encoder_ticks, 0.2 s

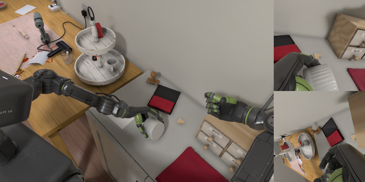R joints 58 55 -25 69 123 -92 78, 520 -298 1133, -17 98 14, 56 21 -80, 10, tips 18 29 106, 18 65 108, 6 43 75, -10 40 66, -21 39 59. L joints 64 19 -87 104 26 -38 111, 438 -165 898, -15 -78 -61, -98 19 1, 76, tips 14 -3 124, 24 -94 126, 6 -95 125, -10 -43 56, -22 -42 51. Torso joints 394. Camera 29 -353 1667, 54 36 -76, 55 -83 0
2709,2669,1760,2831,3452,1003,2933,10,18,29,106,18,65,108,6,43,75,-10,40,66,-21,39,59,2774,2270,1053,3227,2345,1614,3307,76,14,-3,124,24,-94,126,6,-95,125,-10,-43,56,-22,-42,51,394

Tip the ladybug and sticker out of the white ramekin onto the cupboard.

2707,2669,1760,2831,3452,1004,2932,10,18,29,106,18,65,107,6,43,75,-10,40,66,-21,39,59,2750,2289,1064,3225,2323,1663,3326,61,16,-27,124,23,-83,126,7,-83,125,-10,-42,56,-21,-41,51,394
